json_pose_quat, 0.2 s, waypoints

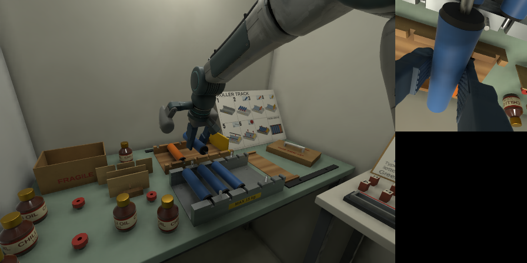R 631 -39 113, 39 -1 -92, 2 100 0, 33. Base. Camera 117 223 377, 82 -46 -34, -48 -88 3
{"arm": {"position": [0.631, -0.039, 0.113], "rotation": [0.199, 0.011, 0.980, -0.002], "gripper": 0.033}, "base": [0.000, 0.000, 0.000]}

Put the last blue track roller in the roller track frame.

{"arm": {"position": [0.587, -0.073, 0.107], "rotation": [0.195, 0.011, 0.981, -0.004], "gripper": 0.025}}
